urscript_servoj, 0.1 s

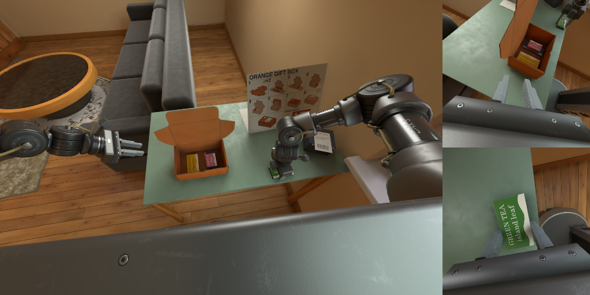R joints 78 34 -125 111 -64 -26 71, 391 -306 16, 2 -18 -98, -99 -11 0, 57. L joints 85 68 -113 113 -26 10 -119, 473 280 179, 22 -67 -71, -95 -32 1, 30. Torso joints 789. Base. Head -6 58. Camera 119 -7 710, 53 -5 -85, -10 -99 0
servoj([1.3674, 0.5928, -2.1777, 1.9363, -1.1178, -0.4622, 1.2352]) # right
rq_move(123) # right
servoj([1.4821, 1.1799, -1.9673, 1.9747, -0.4525, 0.1786, -2.0686]) # left
rq_move(186) # left
set_torso([0.789])
set_base([0.000, 0.000, 0.0000])
set_head([-0.1035, 1.0129])

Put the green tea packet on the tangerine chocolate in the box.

servoj([1.3992, 0.5969, -2.1762, 1.9718, -1.1412, -0.4478, 1.2601]) # right
rq_move(128) # right
set_base([0.000, 0.000, 0.0003])
